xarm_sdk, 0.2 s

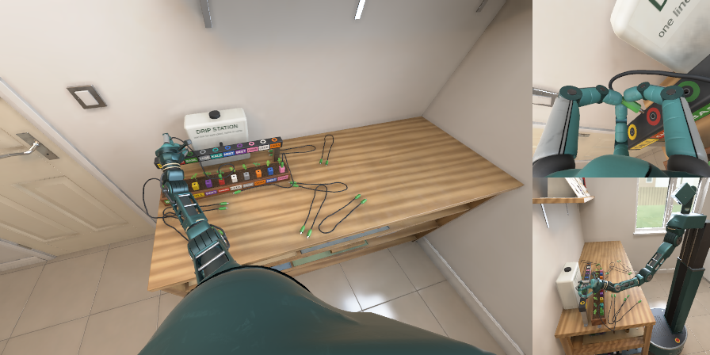R 781 229 216, 97 11 -21, -21 0 -98, 7, tips 0 -8 133, 11 7 138, -12 7 137. Base. Camera 105 -18 708, 62 -15 -77, -24 -97 0
arm.set_servo_cartesian([780.6, 228.8, 215.6, -102.0, 1.3, -83.8])
arm.set_gripper_position(40)
arm.move_thumb(0.0, -8.1, 133.4)
arm.move_index(11.3, 6.5, 137.6)
arm.move_middle(-12.2, 7.0, 137.5)
base.move(0.0, 0.0, 0.0)

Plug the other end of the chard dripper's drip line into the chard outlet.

arm.set_servo_cartesian([780.8, 229.8, 205.4, -102.0, 0.9, -83.7])
arm.set_gripper_position(0)
arm.move_thumb(0.0, -1.5, 127.8)
arm.move_index(-8.7, -5.5, 121.2)
arm.move_middle(7.7, -4.9, 121.3)
base.move(-0.1, 0.0, 0.0)
